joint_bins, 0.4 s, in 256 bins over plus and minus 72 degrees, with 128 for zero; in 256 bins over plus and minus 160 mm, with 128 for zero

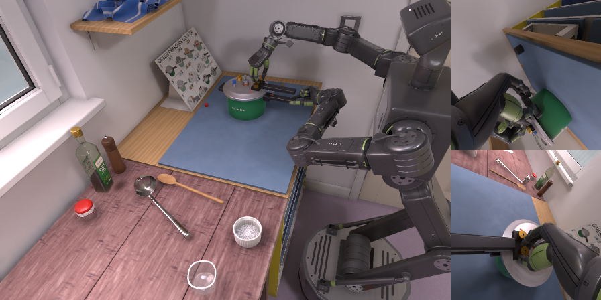R joints 89 51 -76 69 107 -72 -39, 586 -293 180, 0 0 -100, 57 82 0, 15, tips 13 31 125, 24 61 125, 6 62 125, -10 40 62, -21 39 56. L joints 63 -13 -90 95 1 -74 -19, 420 -254 114, 95 2 -30, 7 96 27, 23, tips 15 -27 124, 23 -63 125, 6 -67 125, -10 -43 56, -22 -42 51. Torso joints 442. Base. Camera 230 899 877, 32 -67 -67, -93 -37 -7

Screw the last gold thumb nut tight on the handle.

132 136 120 154 94 142 200 1 127 121 132 128 131 129 128 131 129 128 128 126 128 128 126 128 128 128 128 128 128 128 21 128 128 128 128 128 128 128 128 128 128 128 128 128 128 128 128 128 128 128
